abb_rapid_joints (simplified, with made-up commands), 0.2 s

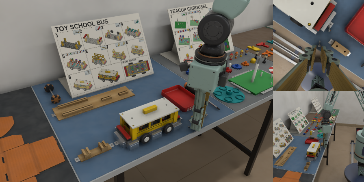R joints 57 29 130 0 21 5, 336 -470 36, 0 0 -100, -88 -48 0, 16. Torso joints 22. Base. Camera 860 -19 579, -44 -72 -54, -86 51 2
MoveAbsJ [56.9,28.8,130.5,-0.2,20.8,4.8], v10, fine, tool0;
g_MoveTo 16.0;
Set_torso [22.3];
Set_base [0.0,0.0,0.0];

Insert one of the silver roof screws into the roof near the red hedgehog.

MoveAbsJ [56.9,29.6,130.9,-0.2,19.2,4.8], v60, fine, tool0;
g_MoveTo 16.1;
